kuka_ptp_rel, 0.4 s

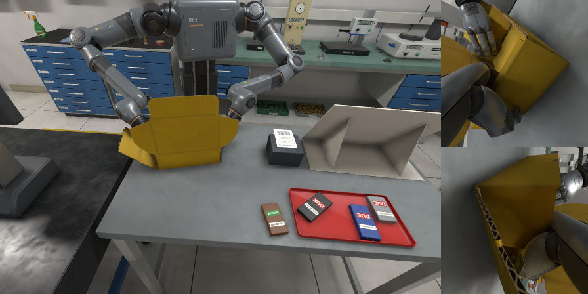R joints -12 78 -28 123 69 -7 -76, 492 -290 29, 76 -6 -64, 8 100 0, 0, tips 16 38 123, 24 54 125, 6 51 124, -13 49 121. L joints 43 37 -67 107 50 -44 -30, 506 -61 27, 38 -5 -92, 13 99 0, 4, tips 16 -41 120, 25 -60 123, 6 -61 122, -14 -61 120. Torso joints 716. Base. Camera 1089 -254 584, -71 24 -66, 30 95 3

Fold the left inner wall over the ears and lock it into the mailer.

R: PTP_REL {A1 -0.70, A2 0.91, A3 1.10, A4 0.84, A5 -0.15, A6 -0.07, A7 0.89}
R: GRIP(4.7)
R: SET_thumb({thumb_x 1.4, thumb_y -4.2, thumb_z -0.3})
R: SET_index({index_x 0.2, index_y 5.8, index_z -0.6})
R: SET_middle({middle_x 0.0, middle_y 4.4, middle_z -0.4})
R: SET_ring({ring_x -0.1, ring_y 5.7, ring_z 0.0})
L: PTP_REL {A1 -9.52, A2 0.14, A3 0.20, A4 3.30, A5 -24.55, A6 6.31, A7 3.34}
L: GRIP(0.0)
SET_base({forward 0.0, left 0.0, turn_left -0.06})
